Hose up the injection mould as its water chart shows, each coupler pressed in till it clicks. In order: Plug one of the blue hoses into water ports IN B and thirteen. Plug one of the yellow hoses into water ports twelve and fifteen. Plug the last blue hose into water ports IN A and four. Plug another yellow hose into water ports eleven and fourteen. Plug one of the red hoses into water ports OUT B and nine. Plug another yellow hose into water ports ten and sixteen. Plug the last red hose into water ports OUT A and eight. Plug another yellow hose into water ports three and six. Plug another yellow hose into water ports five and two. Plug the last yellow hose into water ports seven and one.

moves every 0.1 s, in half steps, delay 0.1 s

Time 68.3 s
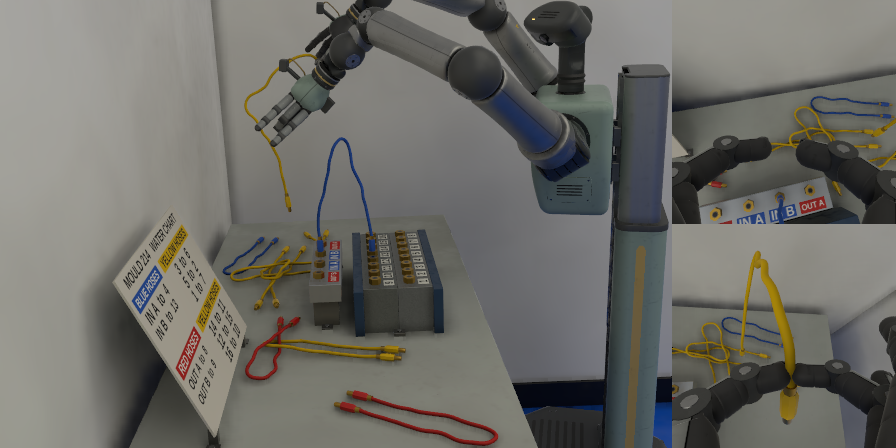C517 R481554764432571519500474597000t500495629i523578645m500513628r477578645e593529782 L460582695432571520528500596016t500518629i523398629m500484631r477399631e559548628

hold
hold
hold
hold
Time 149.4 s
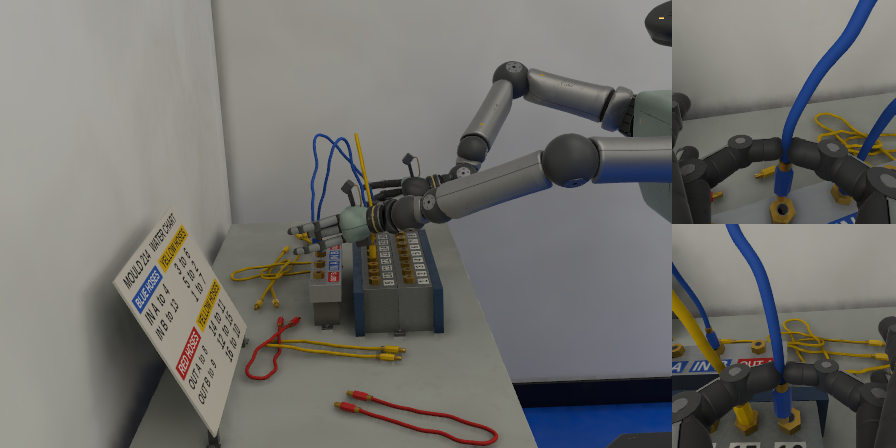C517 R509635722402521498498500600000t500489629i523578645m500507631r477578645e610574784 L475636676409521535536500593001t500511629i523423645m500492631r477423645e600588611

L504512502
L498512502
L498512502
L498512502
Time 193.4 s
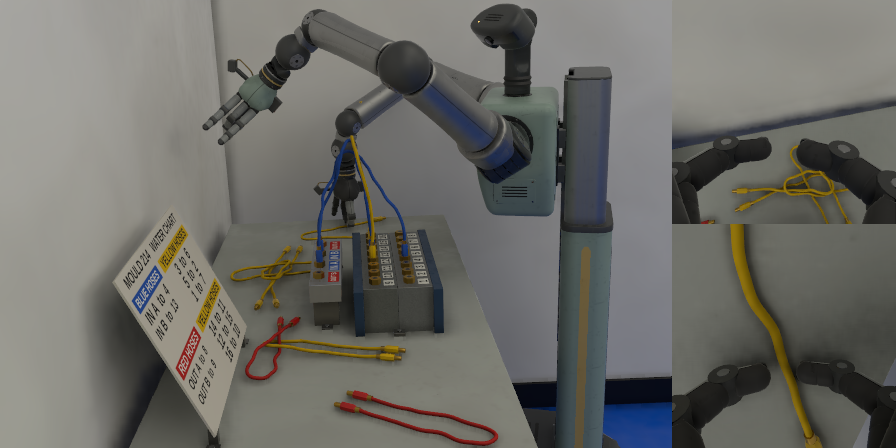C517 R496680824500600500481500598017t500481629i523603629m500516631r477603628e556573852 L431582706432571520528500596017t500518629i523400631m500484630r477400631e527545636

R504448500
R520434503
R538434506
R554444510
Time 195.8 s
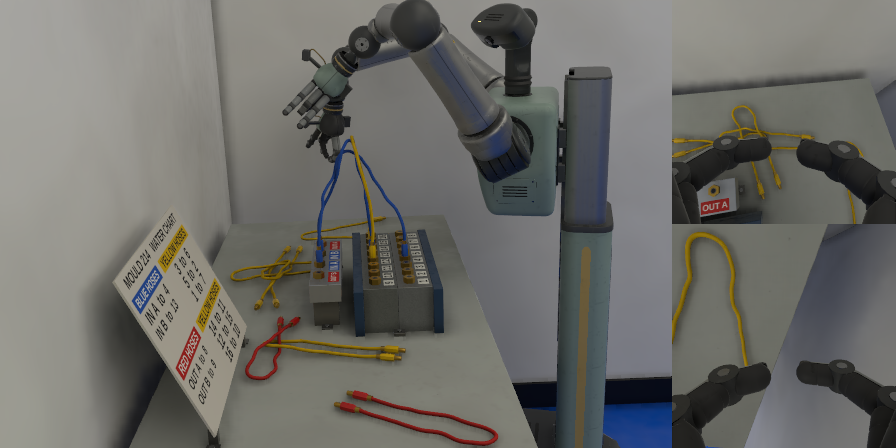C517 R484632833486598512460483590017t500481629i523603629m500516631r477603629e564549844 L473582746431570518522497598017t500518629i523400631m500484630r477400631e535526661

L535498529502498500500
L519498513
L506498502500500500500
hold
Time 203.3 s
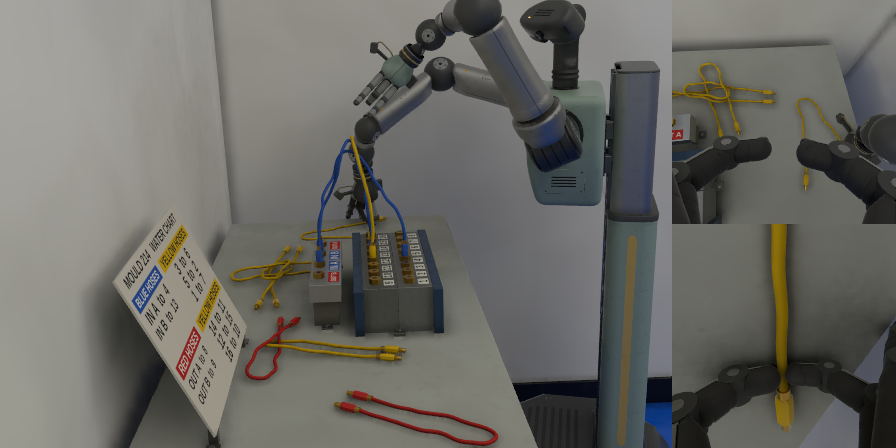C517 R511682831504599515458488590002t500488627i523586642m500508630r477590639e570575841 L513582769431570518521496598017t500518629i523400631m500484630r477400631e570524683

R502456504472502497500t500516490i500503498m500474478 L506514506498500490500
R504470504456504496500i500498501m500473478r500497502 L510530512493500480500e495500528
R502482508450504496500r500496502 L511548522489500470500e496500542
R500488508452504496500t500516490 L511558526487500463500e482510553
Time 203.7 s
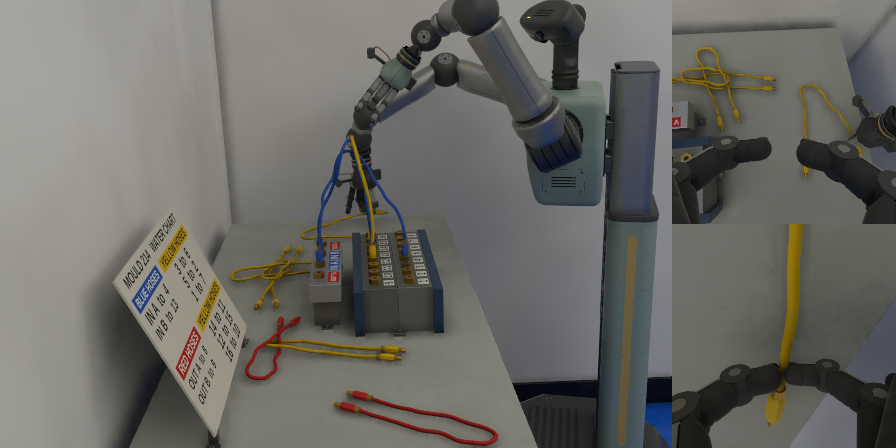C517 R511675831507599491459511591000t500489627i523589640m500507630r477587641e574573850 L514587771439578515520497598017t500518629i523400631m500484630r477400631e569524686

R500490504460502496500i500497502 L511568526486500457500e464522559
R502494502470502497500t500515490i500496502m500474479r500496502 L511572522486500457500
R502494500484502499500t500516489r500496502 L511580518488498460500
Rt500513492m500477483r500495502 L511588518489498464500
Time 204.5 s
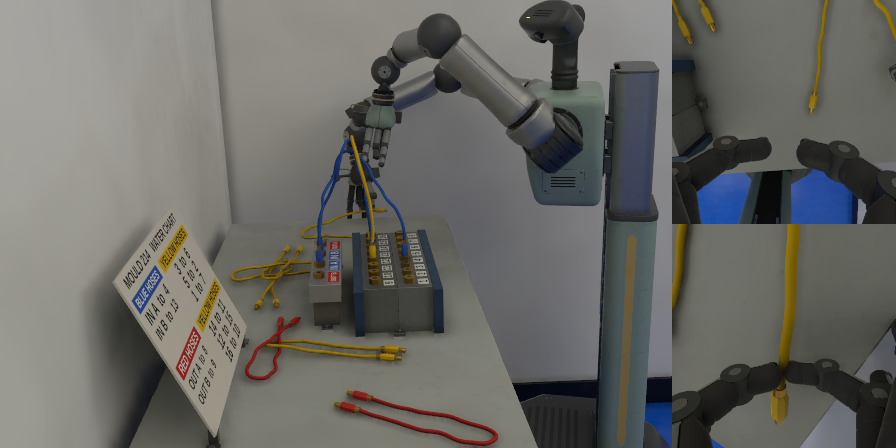C517 R511673832509593464462537585000t500489628i523585642m500507632r477577646e578579858 L518624780489599499519503598017t500518629i523400631m500484630r477400631e553537708

Rt500512493i500495502m500479485 L504608502495500482500
Rt500513491m500477482r500501499 L504610500495500484500
Rt500515490m500474479 L504600502495500486500
Rt500517489i500493503m500472477 L502586502498500488500
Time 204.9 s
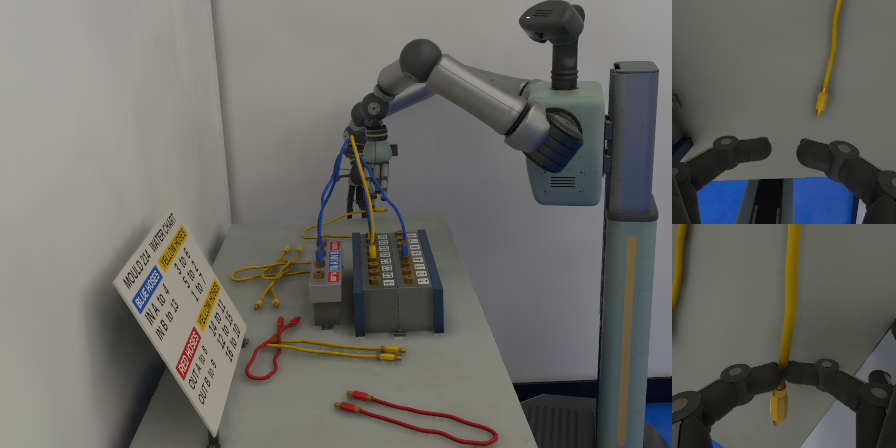C517 R511673832509593464462537585000t500489628i523585642m500507632r477577645e578578858 L519648781503600495520505598017t500518629i523400631m500484630r477400631e543551715

Rt500517488m500472476 L502566500498500492500
Rm500471475 L504546498498498494500
Ri500494503 L502522498
Ri500495503
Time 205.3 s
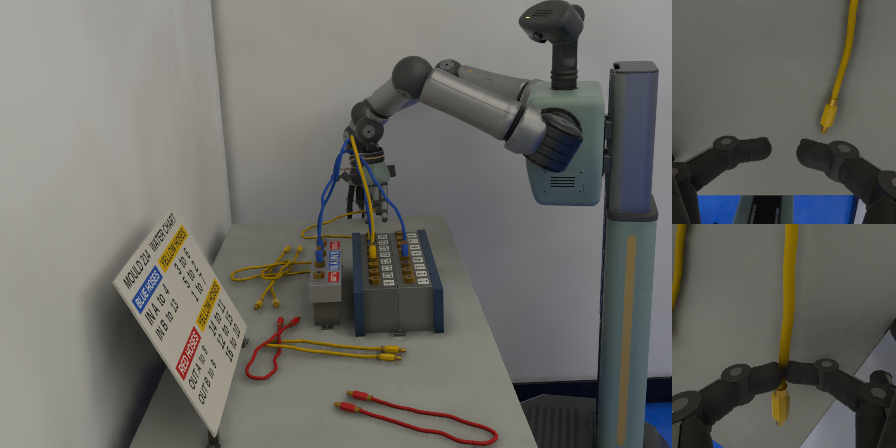C517 R511673832509593464462537585000t500490628i523584642m500507632r477577645e578578858 L519661781510599492519506598017t500518629i523400631m500484630r477400631e539561720

L502498496
Ri500494503
hold
L502500502
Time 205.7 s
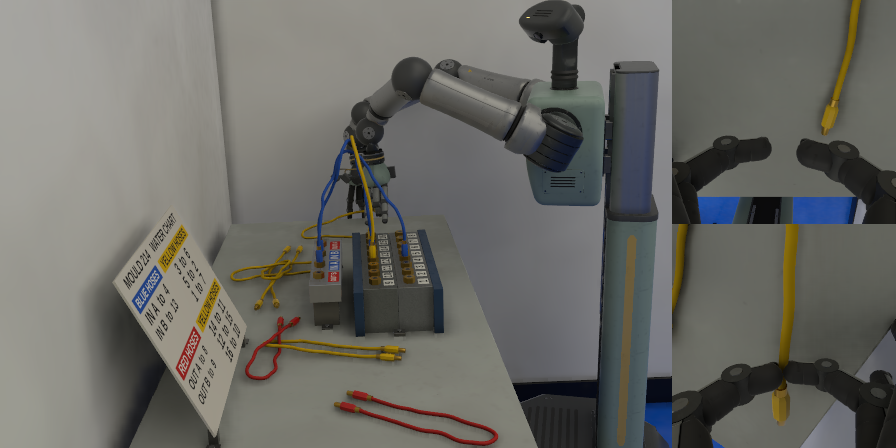C517 R511673832509593464462537585000t500490628i523584642m500507632r477577645e578578858 L519662781509599493519505598017t500518629i523400631m500484630r477400631e539561720

Ri500493503 L501512518500502500500
L497526536500504500500
Ri500494503 L496538548500506500500
L496542552502506500500
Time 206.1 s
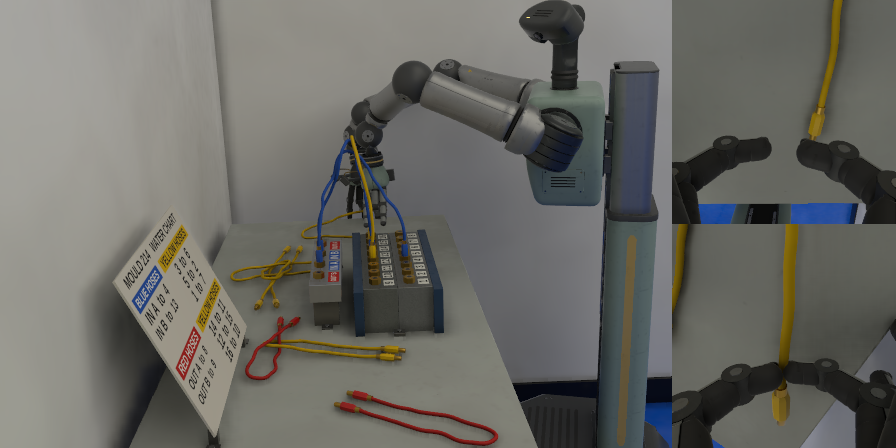C517 R511673832509593464462536585000t500490628i523584642m500507632r477577645e578578858 L519666787509599492521506598017t500518629i523400631m500484630r477400631e539564725

L500544540502504500500
L501542520
L500544506
L500544500
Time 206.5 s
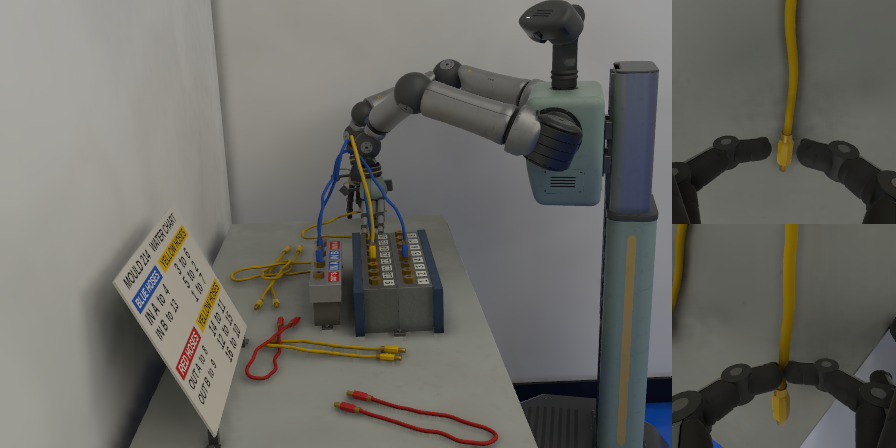C517 R511673832509593464462536585000t500490628i523584642m500507632r477577645e578578858 L518675795510599492524505597017t500518629i523400631m500484630r477400631e541572735

L500542498
L502536496
L504520496
Lt500499502i500498498m500501501r500498498
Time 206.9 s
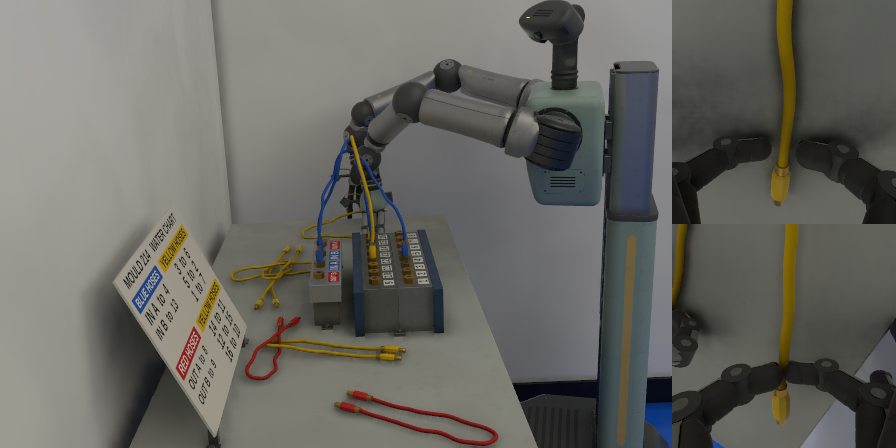C517 R511673832509593464462536585000t500490628i523584642m500507632r477577645e578578858 L518683795509599493524505597016t500517627i523400631m500484630r477400631e540578736

L502508496t500496502m500504501
hold
Lm500504501
Lt500498502m500504501
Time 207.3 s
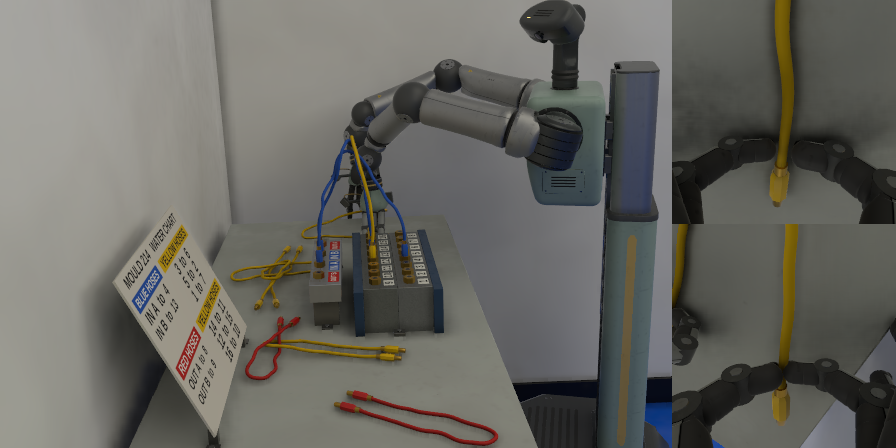C517 R511673832509593464462536585000t500490628i523584642m500507632r477577645e578578858 L518683795509599493524504597009t500514627i523400632m500487630r477400632e540578736

L502508494m500504501
Lt500498502m500504501
Lt500498502m500504501
Lt500497502m500504501
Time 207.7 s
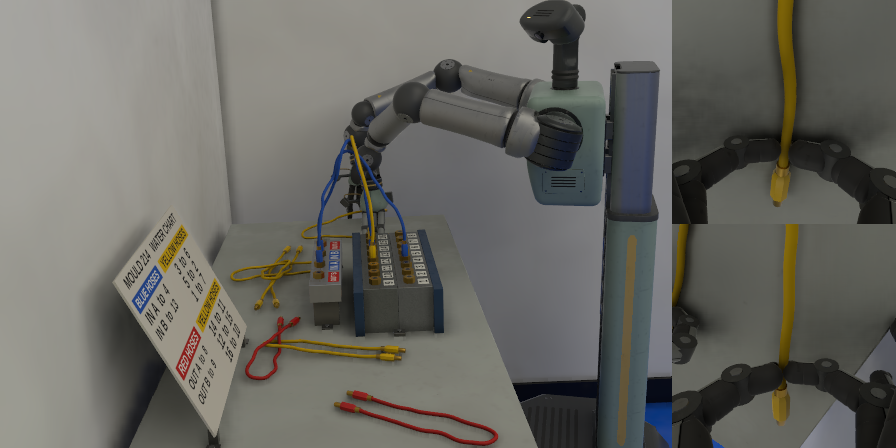C517 R511673832509593464462536585000t500490628i523584642m500507632r477577645e578578858 L518683795509599493524504597004t500512627i523400632m500490630r477400632e540578736

Lt500500501m500505500
Lm500503499
Lt500498499i500500499m500506497r500500499
Lt500496499i500504503m500508496r500504503
Lt500496499i500506505r500506504
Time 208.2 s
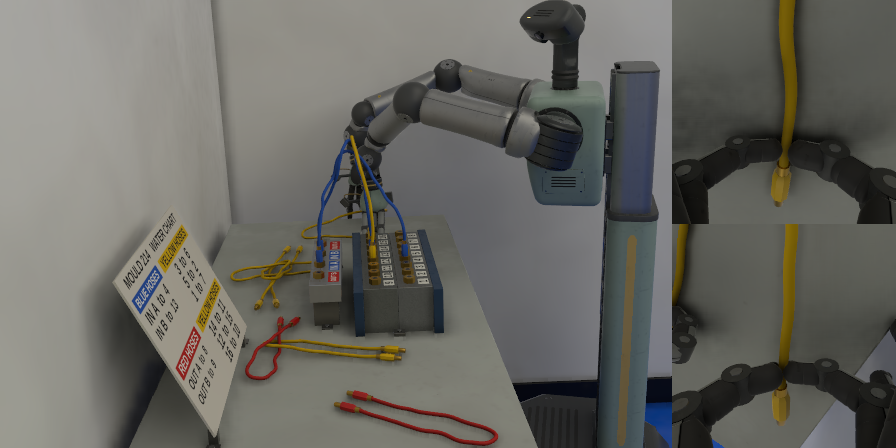C517 R511673832509593464462536585000t500490628i523584642m500507632r477577645e578578858 L518683795509599493523505597003t500512627i523401632m500491630r477401633e540578736

Li500507505r500505503
Li500507506r500503502
Li500508506
Li500506505r500502501
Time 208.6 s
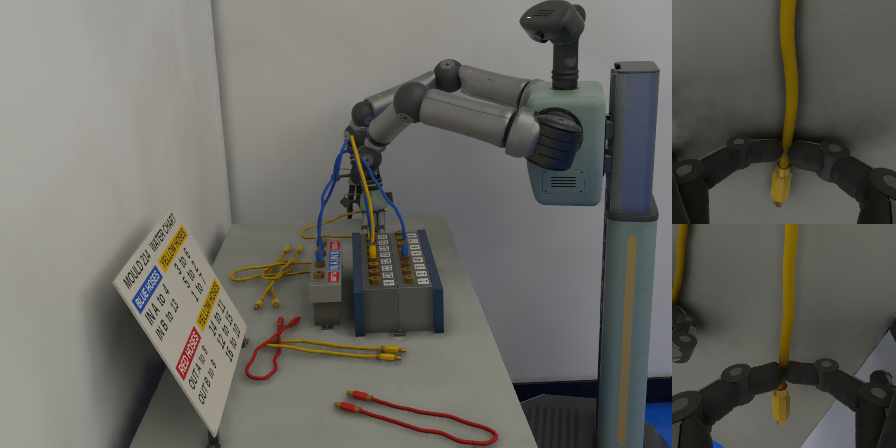C517 R511673832509593464462536585000t500490628i523584642m500507632r477577645e578578858 L518683795509599492523506597002t500512627i523403634m500492630r477409638e540578737

R502496496 L502504496t500494498m500510495r500501501
R502478492508504502500 L500480488504502502500t500489494m500518488r500499499
R501456486516508503500 L495450482506502506500t500484490m500525480r500499499
R503434482524514507500t500516489i500496502m500473478 L491414472508500510500t500483489i500503502m500525480r500499499
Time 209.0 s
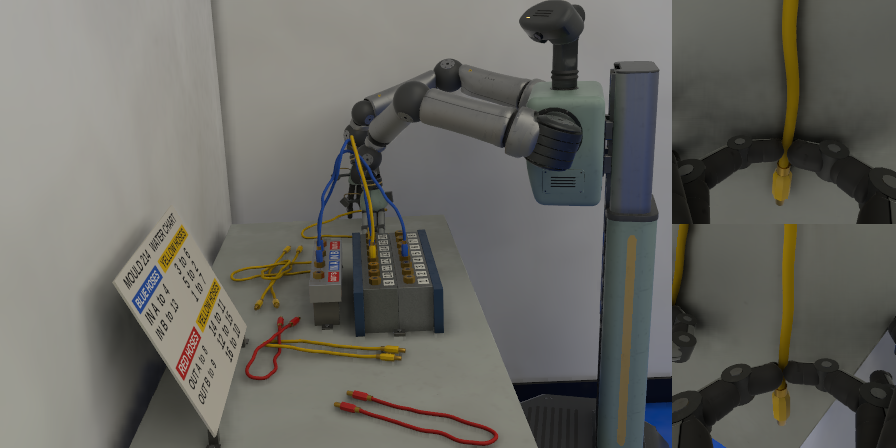C517 R511671832508594466463534586000t500490628i523581643m500507632r477577645e579577858 L518682794508599492524506597001t500511628i523407637m500493630r477411640e540576736

R505420478530518509500t500513491i500497501m500476482r500499501 L491394466507502514500i500501501m500525480r500499499
R505412478534520511500t500512492m500479484 L489384462507502514500t500484489i500501500m500523482
R505412480533520513500t500514491m500476481 L488382460507502514500t500487492i500501501m500519487r500499499
R503408474525524513500t500515490i500501500m500474479r500500499 L482384457507502514500t500490495i500503502m500514492r500498499
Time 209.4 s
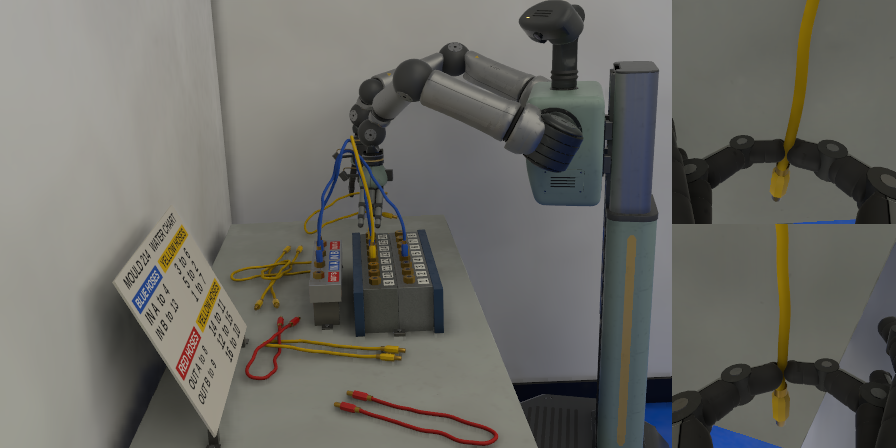C517 R511656828499599486473513595000t500490628i523577645m500507632r477577646e583564857 L515661788498600497525503597000t500511628i523412640m500494629r477415643e540561722

R503404466516528511500t500517488m500472476r500501499 L478386457504502512500t500491495i500504502m500512493
R504400462508532512500t500515490m500474479r500501500 L474388455504502512500i500501501m500513492r500495497
R506400460503532514500t500517488m500472476r500501500e527440471 L472390451505502514500
R508412462501532522500t500516489i500499500m500472477e537442485 L474406449507502522500i500501500
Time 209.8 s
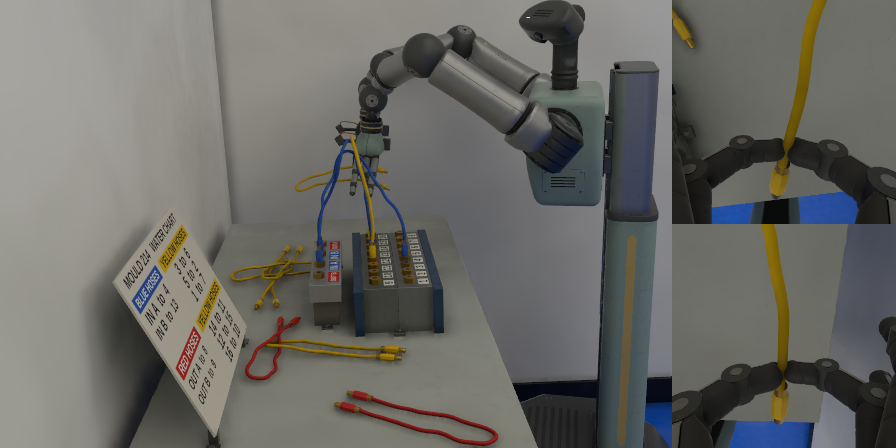C517 R512635822488599501493498600000t500490628i523578645m500507632r477577645e587552852 L510636779488599502526502597000t500511629i523415642m500494630r477414642e545546708

R512426461503532534500t500513491i500497501m500477482r500497501 L476424449509502532500i500499499
R513450463508530546500t500510494i500496502m500482487r500496502 L476450453514502543500i500500499
R509464466508526554500t500509495i500498501m500484489r500498501 L476464459518502551500i500502501
R499458476508520556500i500501500r500501500 L473458469518502553500t500490494i500504502m500515491
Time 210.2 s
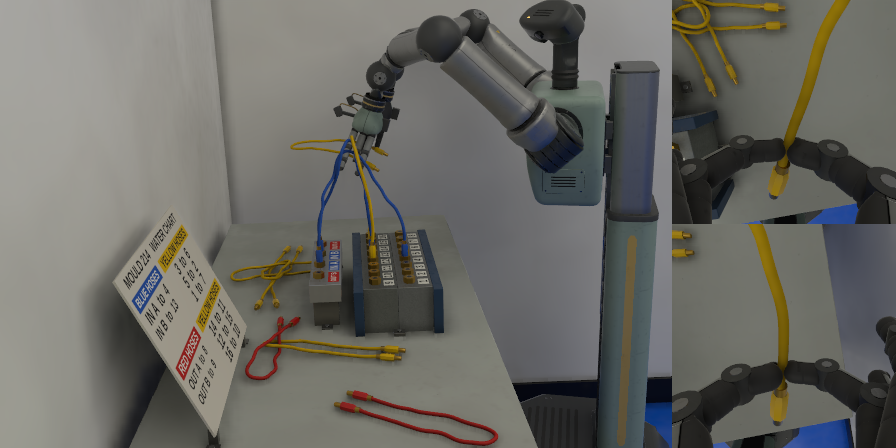C517 R513619814466593509517497599000t500490629i523575646m500507632r477575646e596543852 L504619768466594509527501596000t500511629i523414641m500494630r477412641e551537692

R490440490510512554500t500509495i500502499r500502499 L471442481516502551500i500505503m500513492e526482453
R480426503510506548500i500502499 L468426491516500547500e529480469
R472416513512502544500 L466414501514500543500i500503501
R469412517512502542500t500510494i500501499m500482487r500501499 L462412504512500542500i500501500
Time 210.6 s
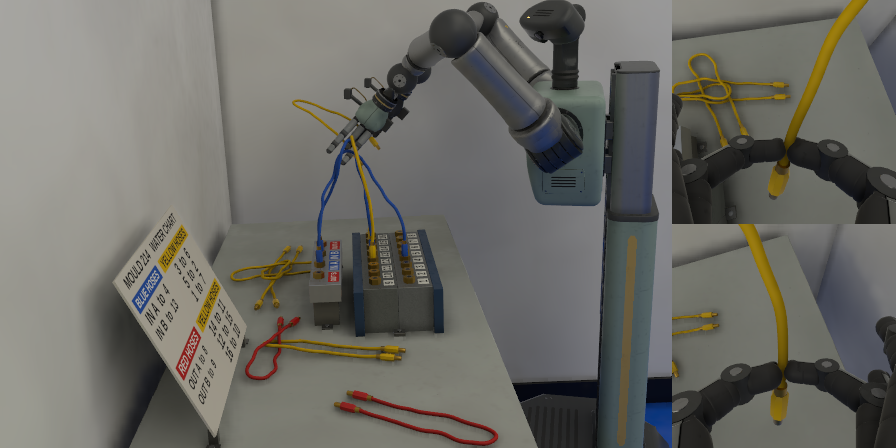C517 R510607811434572519528500596000t500489629i523576646m500507633r477576646e602538853 L496607764434572520528500596000t500511629i523419644m500494630r477412641e557533679

R467410519512500542500e522484497 L460412506512500540500i500501500
R465410519514500539500t500512493i500501500m500479485 L462412504514500539500i500502501m500515491
R467410517514500539500t500513491m500477482r500501500 L464412503514500539500t500488492m500517488
R471418515511500538500t500515489m500475479 L466418503511500538500t500486491m500520486
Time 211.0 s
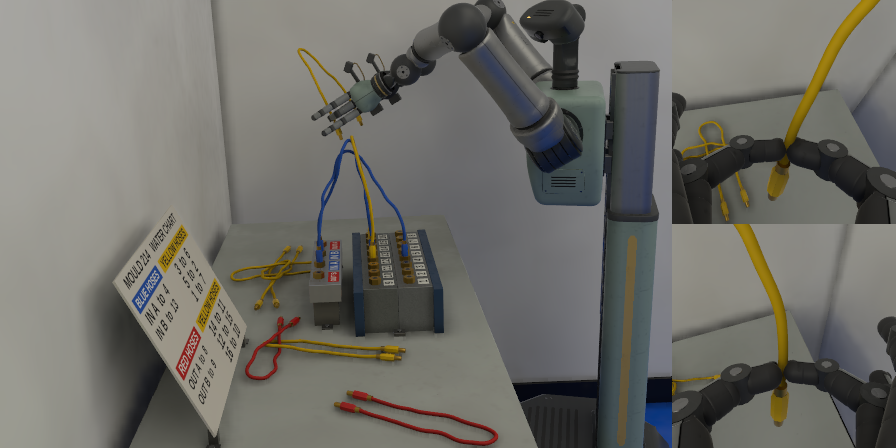C517 R502587816416547525528500596000t500489629i523577645m500507633r477577645e607534852 L487587765416548525529500596000t500511629i523421645m500494630r477412641e561531677

R473426515509500534500t500517488m500473477e498508510 L468426503511500534500t500484489m500522484e488512494
R478444513507500526500t500518486m500471474 L476442503509498528500t500483487m500524481e484516495
R486462509507500520500 L484460503507500520500t500481486m500526479e490510498
R496478502 L494480500
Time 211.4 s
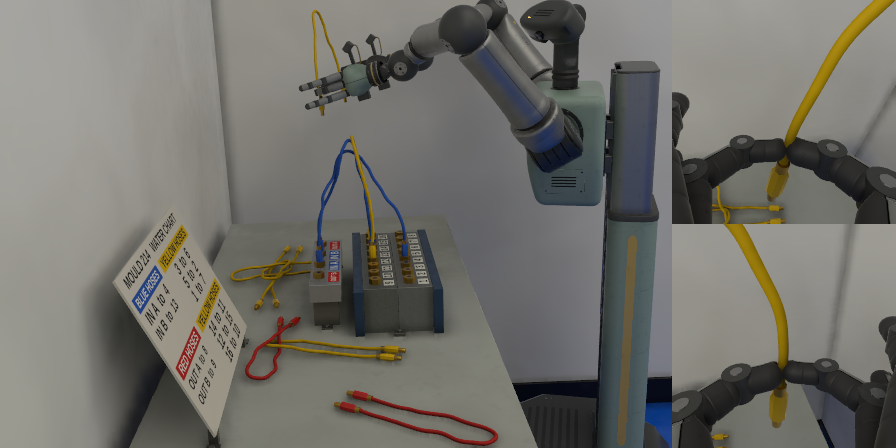C517 R495571819407524527528500596000t500490629i523578645m500507632r477578645e608535854 L480571765407524527528500596000t500511629i523422645m500494630r477412641e560532675

L502490498502500504500
R504498498t500517488m500472477r500499500 Lt500484489i500501500m500523484
Rt500514491i500497501m500477482r500497501 Lt500488492i500503501m500518489r500502501
Rt500510493i500496501m500482487r500496502 Lt500491494i500503501m500514492
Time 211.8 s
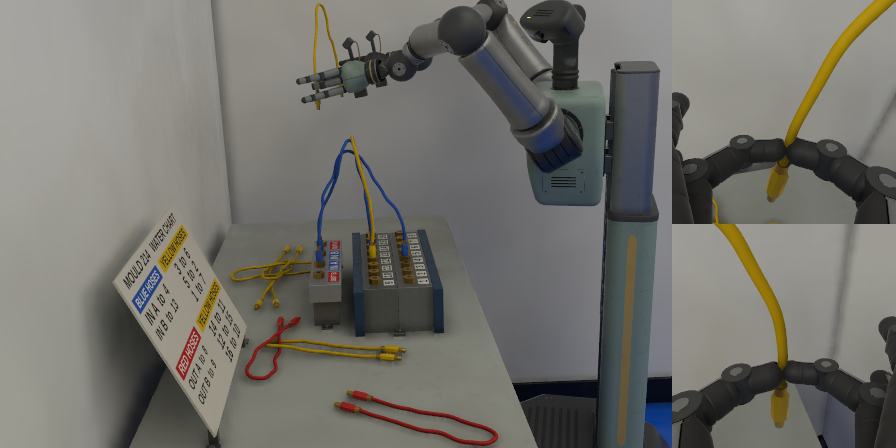C517 R495568819406519528528500596000t500490629i523578645m500507632r477577645e608535853 L479568765406519528529500596000t500511630i523423646m500494630r477412641e560532675

Rt500509495i500498501m500484489r500498501 Li500501500r500500499
Rt500509494i500501500r500501500 L502500500i500499500r500501500
Ri500502499r500502499 Li500498499r500503501
Rm500483488r500502499 Lr500506503
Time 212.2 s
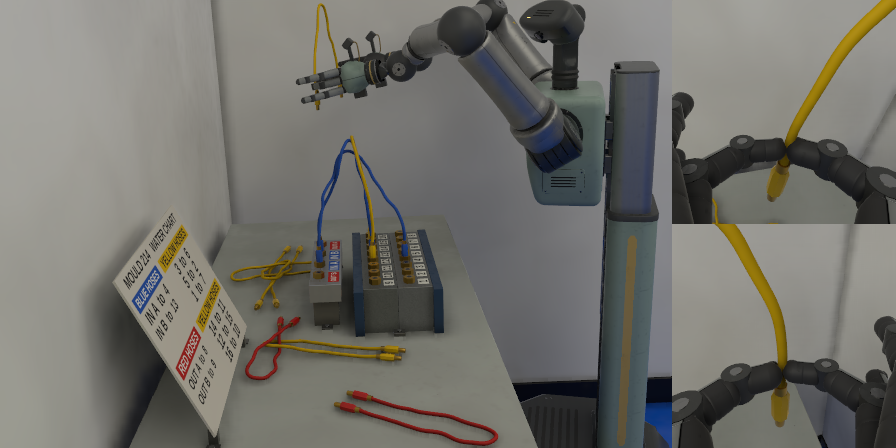C517 R494569819406519528528500596000t500489629i523575646m500507633r477575647e608535854 L479569766406519528529500596000t500511630i523425646m500494631r477414641e560533675

Ri500501499
Lr500505502
Ri500501500 Li500499500
Lr500503501 B498502501
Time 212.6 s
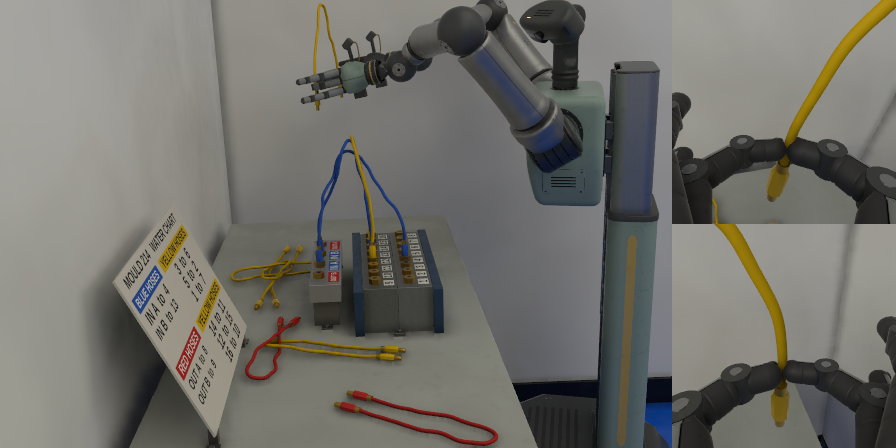C517 R494569819406519528528500596000t500489629i523577645m500507633r477577646e608535854 L479569766406519528529500596000t500511630i523423645m500494631r477420644e560533675

Rr500501500 B491507506
L504498498 B481514513
R508492490500500502500 B471520519
B463526525
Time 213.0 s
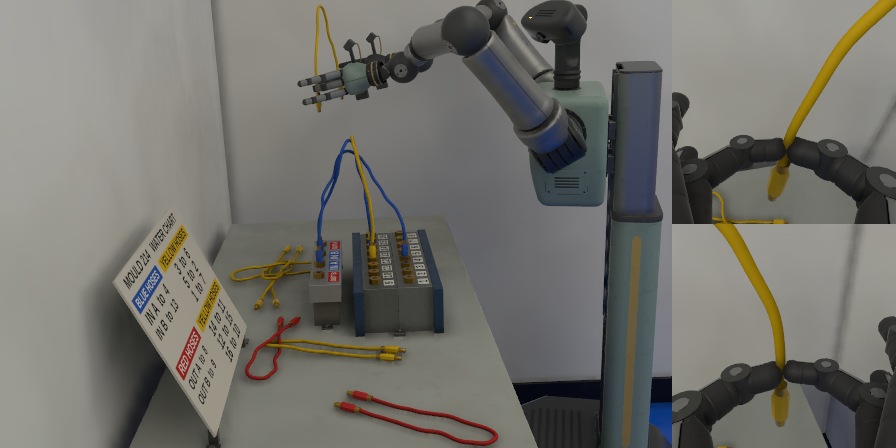C517 R495570814405520526526500596000t500489629i523577645m500507633r477578645e609535849 L480569760405520526527500596000t500511630i523422645m500494631r477423645e564532669

B455531530
B450535533
B449536534
B448536535
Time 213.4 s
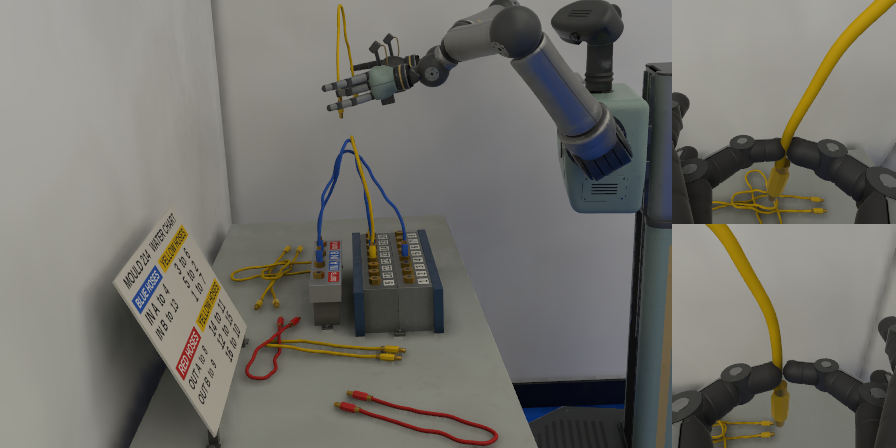C517 R506568782403519518518500598000t500489629i523577645m500507633r477578646e615535828 L495569727403519518518500598000t500511630i523422645m500494631r477423645e586532645

B449535535
B452534533
B458530529
B466525523
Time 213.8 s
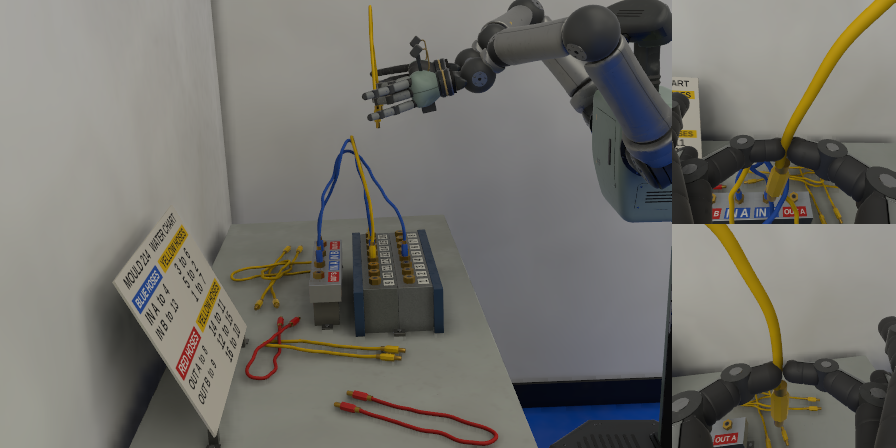C517 R520568746402519508508500600000t500489629i523577645m500507633r477578646e624535804 L515569690402519508508500600000t500511630i523422645m500494631r477423645e614533619

B473519518
B484512511
B494505505
hold
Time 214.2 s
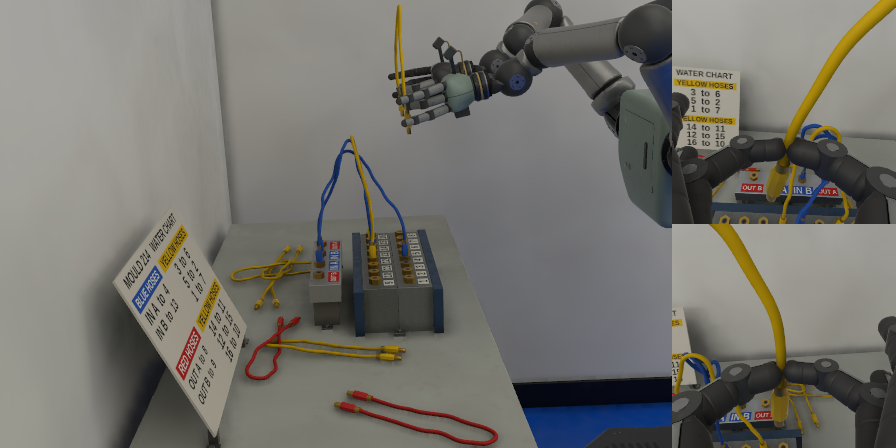C517 R530568727402519502502500600000t500489629i523577645m500507633r477578646e630535791 L528569671402519503503499600000t500511630i523422645m500494631r477423645e630533606

hold
hold
hold
hold
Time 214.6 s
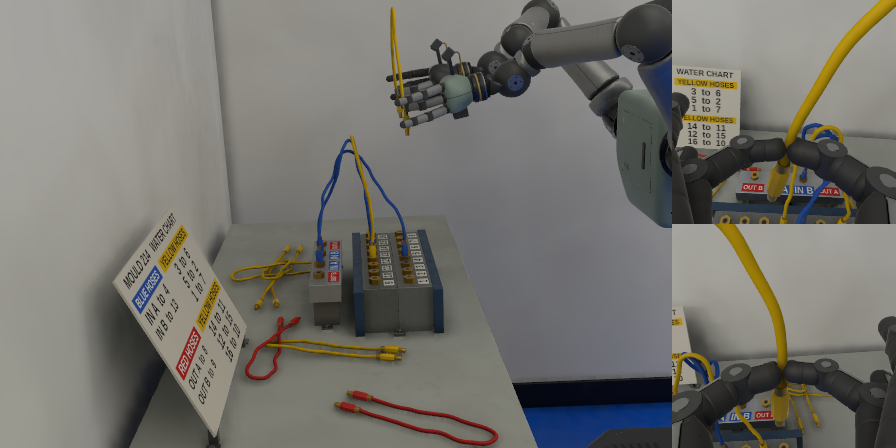C517 R528569728402519502502500600000t500489629i523577645m500507633r477578646e630535790 L527569672402519502502500600000t500511630i523422645m500494631r477423645e630533605

hold
hold
hold
hold
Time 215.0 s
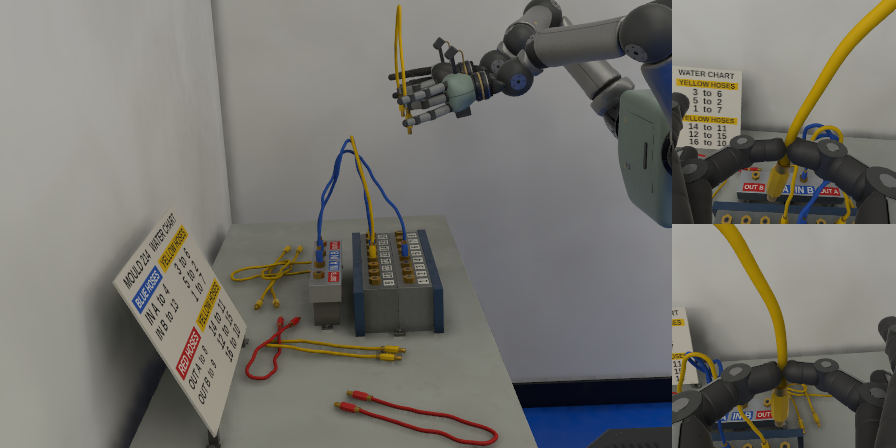C517 R529568727402519502502500600000t500489629i523577645m500507633r477578646e630535790 L528569671402519502502500600000t500511630i523422645m500494631r477423645e630533605

hold
hold
hold
hold
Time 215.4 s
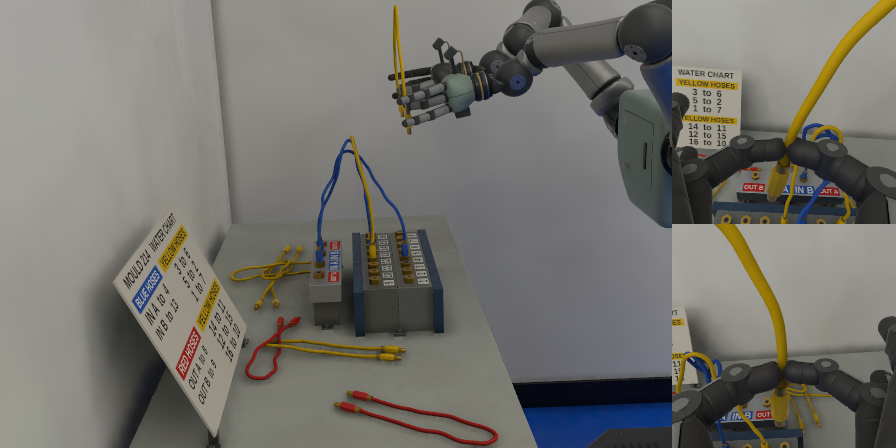C517 R529568727402519502502500600000t500489629i523577645m500507633r477578646e630535790 L528569671402519502502500600000t500511630i523422645m500494631r477423645e630533605

R502504500 L500504500
R498528498 L496526498500502500500
R494556496 L488554496500506500500
R488584492 L478582493500508498500
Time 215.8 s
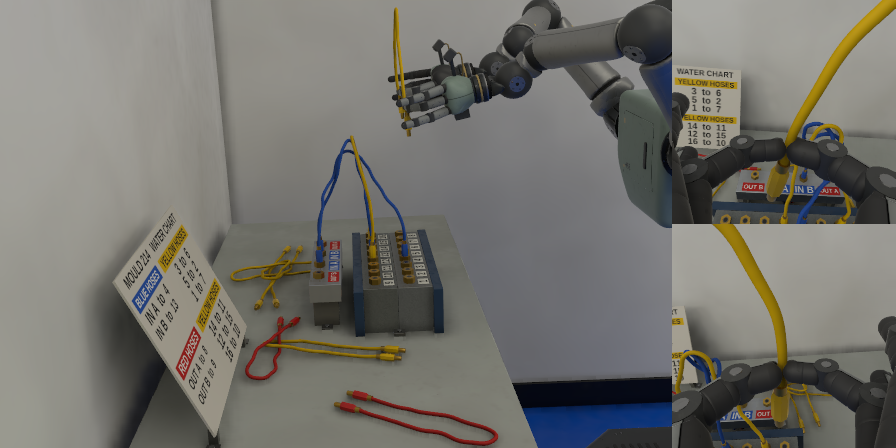C517 R529571727402519502502500600000t500489629i523577645m500507633r477578646e629536790 L528571671402519503503500600000t500511630i523422645m500494631r477423645e629534605

R486606491500502498500 L474602491500510498500e461548474
R486618491 L474612491500512498500e457564466
R486618491 L474614491500512500500t500489493m500515490e454586454
R486618491e443552464 L472616491500512500500t500487491m500518487e454606446
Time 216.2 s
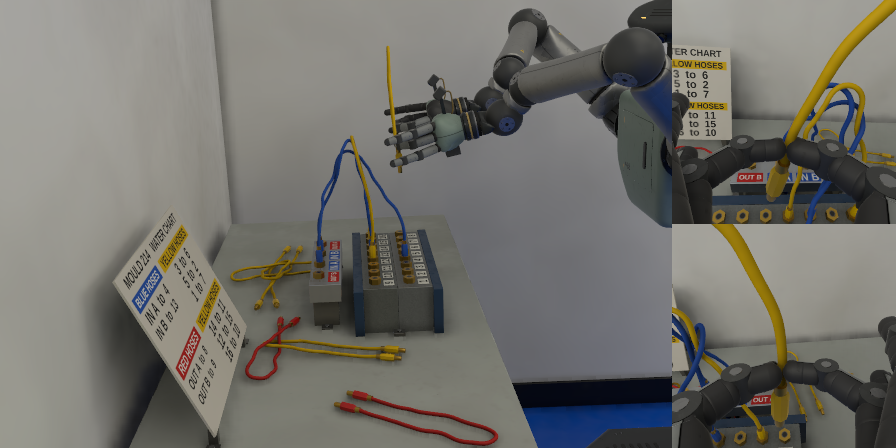C517 R525593726402520503503500600000t500489629i523577645m500507633r477578646e618542785 L522592670403521510510500600000t500511630i523422645m500494631r477423645e621544599

R484614493500502500500 L470610493500512500500t500486490m500520485e460616448
R480602495 L470598495t500484489m500522483e469590469
R474586497 L468582499502506502500t500482487m500525481
R468570503t500510493m500482487r500500499e468554501 L464568507t500481485m500527478
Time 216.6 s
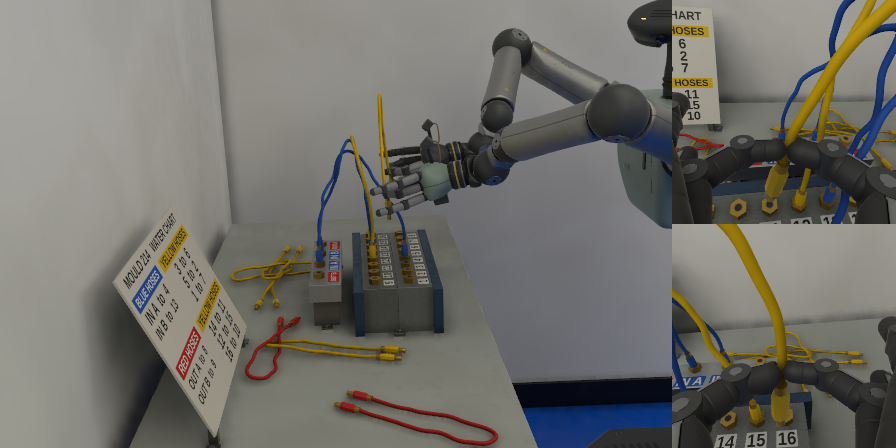C517 R521618724402520504504500600000t500489629i523577645m500507633r477578646e607554778 L514617668404522516516500599000t500511630i523422645m500494630r477423645e613565590

R464564505t500512492m500479485e474554507 L460562510500504502500
R466552505t500514491m500477482e482542505 L462550511t500482486m500525480
R472538503t500515489m500475479e486534505 L470540507t500485489i500501500m500521485r500501501
R484516501t500517488m500473477e492520504 L486520505
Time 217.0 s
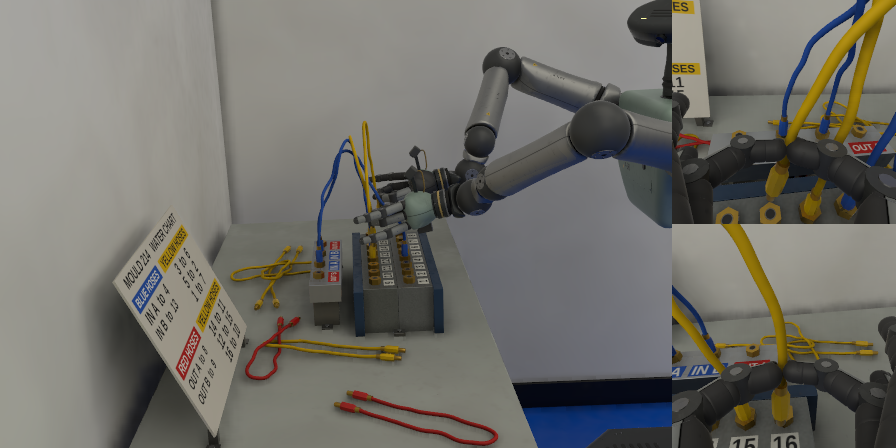C517 R513632724402520504504500600000t500489629i523577645m500507633r477577645e601565777 L506631669404521518519500598000t500511630i523422645m500494630r477423645e607572594

R498504500t500518486m500471474e498506500 Lt500489492i500502501m500516490r500503501
Rt500517487m500472476r500499501 Lt500488492i500501500r500501500
Rt500514491i500498501m500477482r500497502 Lt500486490i500499500m500519487
Rt500510493i500496501m500482487r500496502 Lt500484489m500521484r500498499
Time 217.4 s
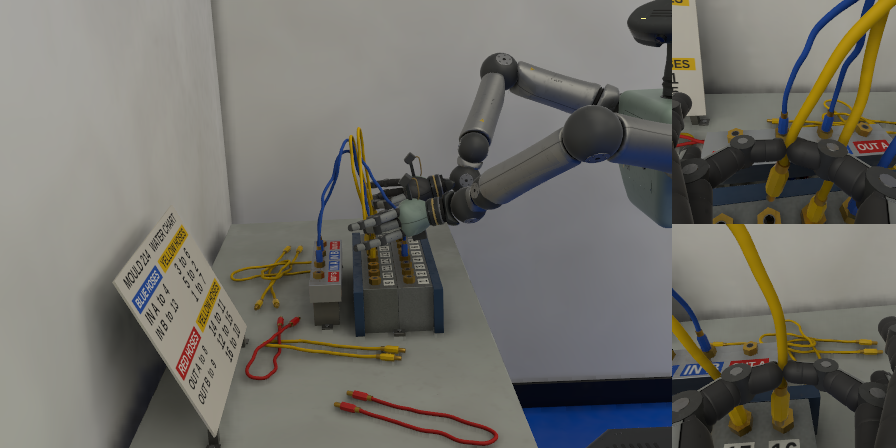C517 R510635724402520504504500600000t500490629i523577645m500507632r477578645e600567778 L504633670404520519519500598000t500511630i523424646m500494630r477425646e605573596

Rt500509494i500498501m500483488r500498501 Lt500488492i500501500m500516489r500501500
Ri500501500r500501500 Lt500490493i500501500m500514491r500500501
Ri500502499r500502499 Lt500489492m500515490r500499500
Rm500483488 L504500500t500486490i500498499m500518487
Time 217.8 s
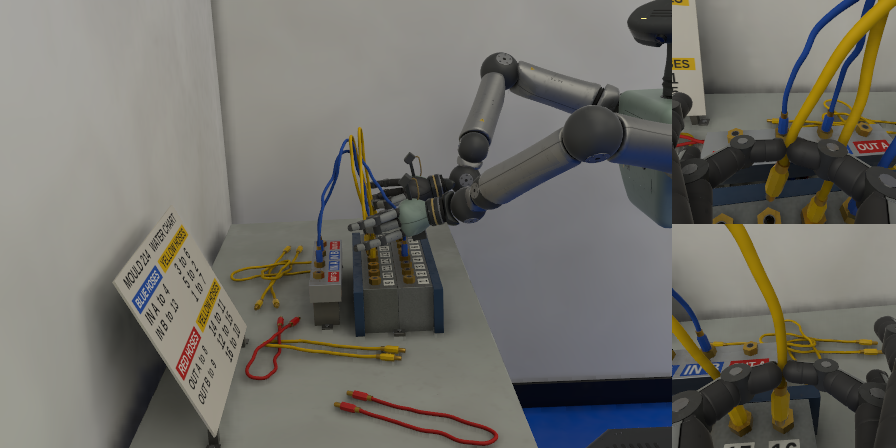C517 R510635724402520504504500600000t500489629i523575646m500507633r477575646e601567778 L504633670404520519519500598000t500511630i523425646m500494631r477424646e605573596

Ri500501499 L512508500t500485489m500521485r500499499
L520514497t500483487m500523482
Rr500501500 L518514499t500482487m500524481
Ri500501500 L510514500t500483487m500523482
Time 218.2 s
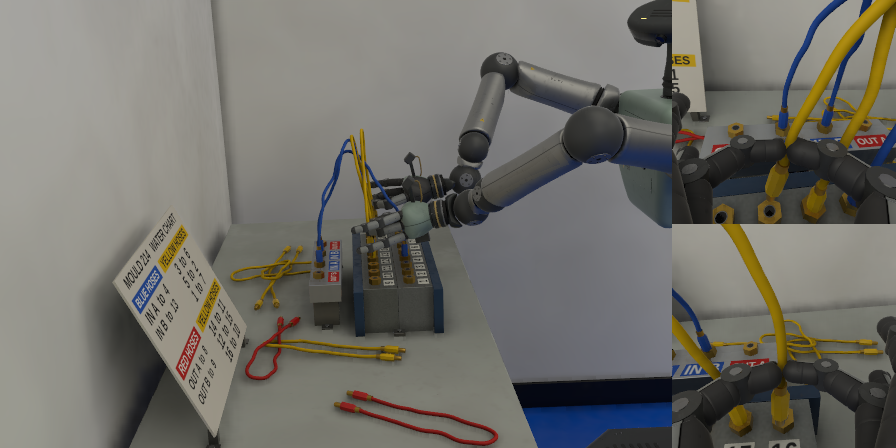C517 R510635724402520504504500600000t500489629i523577645m500507633r477577645e601567778 L506635669404520519519500598000t500511630i523423645m500494630r477423645e605574595

R502498502 L504514502t500485489m500521485
L498512502t500487491i500501501m500519488r500501501
L496510502t500489492m500516490
L498510502t500487491m500519488
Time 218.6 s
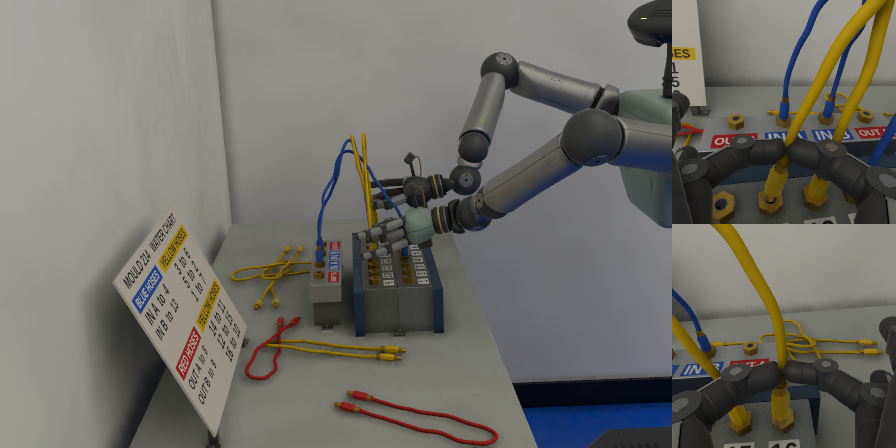C517 R510635724402520504504500600000t500489629i523578645m500507633r477578645e601567778 L507638669404521519519500598000t500511630i523423645m500494630r477423645e604575596

L498510502t500485489m500521485
L496512500t500483487i500499499m500523482r500499499
L498512498t500482486m500526480
L502512494t500481485m500527478
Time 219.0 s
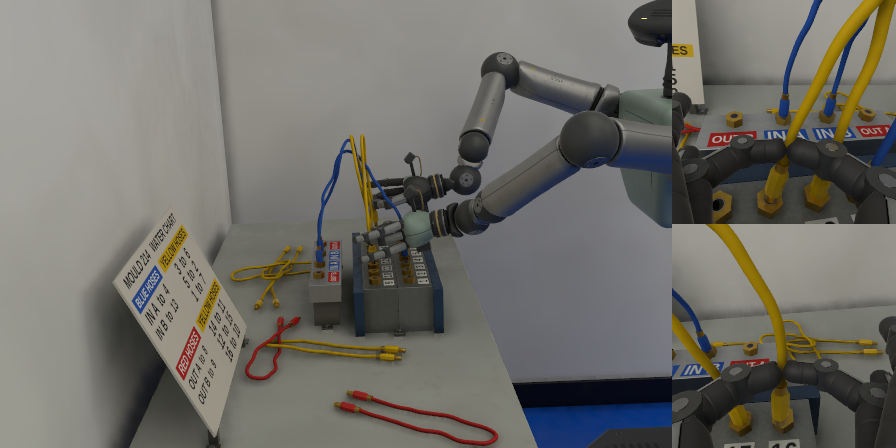C517 R510635724402520504504500600000t500489629i523578645m500507633r477578645e601567778 L506640669404520519519499598000t500511630i523424646m500494630r477424646e604576597

L504514488
L504512488
L504510492
hold
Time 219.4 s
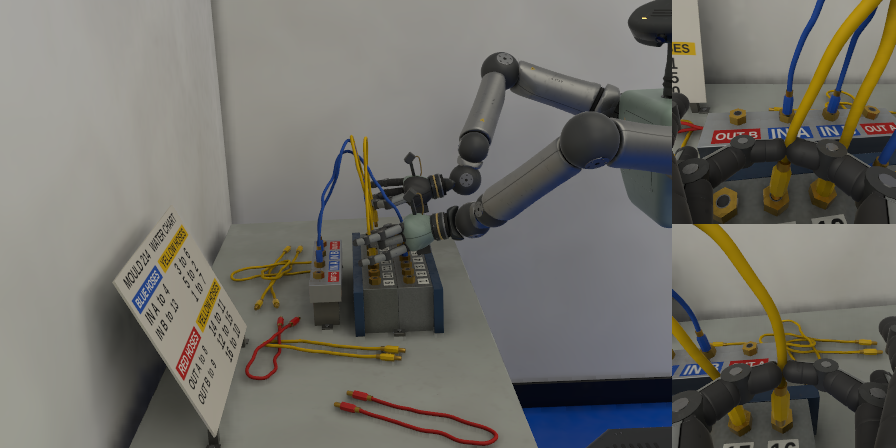C517 R510635724402520504504500600000t500489629i523578645m500507633r477578645e601567778 L506641668404520519519499598000t500511630i523423645m500494630r477423645e604576596

hold
hold
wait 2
L504512496
L506520494
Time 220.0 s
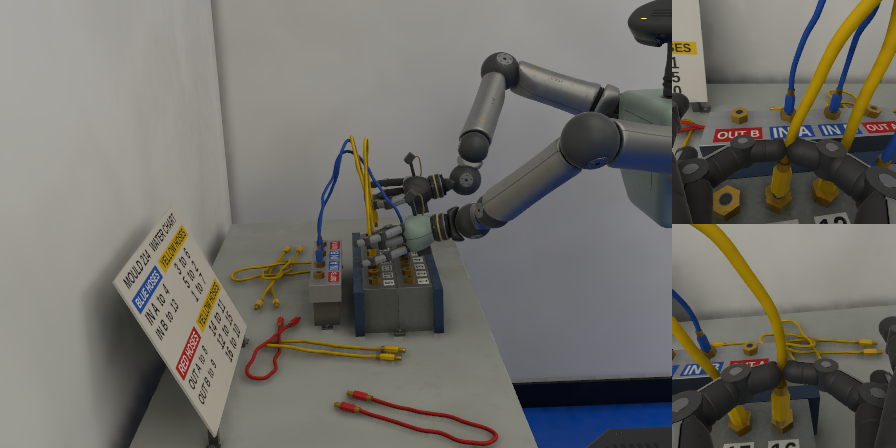C517 R510635724402520504504500600000t500489629i523578645m500507633r477578645e601567778 L506642668404520519519500598000t500511630i523423645m500494630r477422645e604576596

L506526494
L504530496
L504534498
L504540498
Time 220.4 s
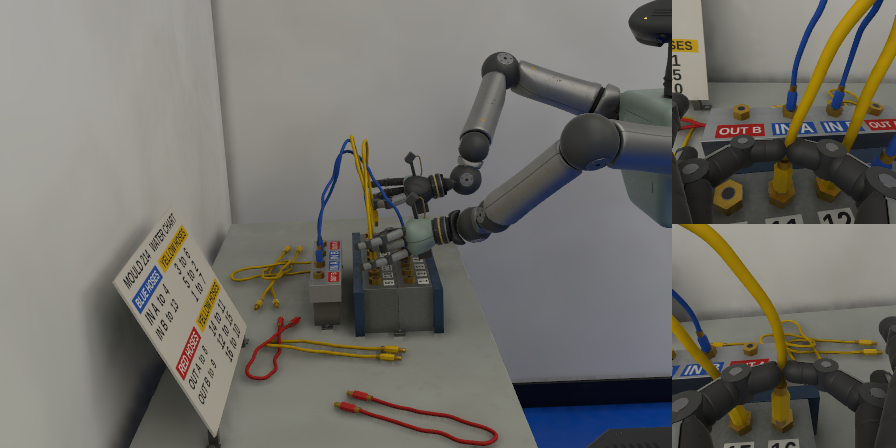C517 R511635724402520504504500600000t500489629i523578645m500507633r477578645e601567778 L506643667404519518519499598000t500511630i523423645m500494630r477422645e603577597

hold
L504532496
hold
hold
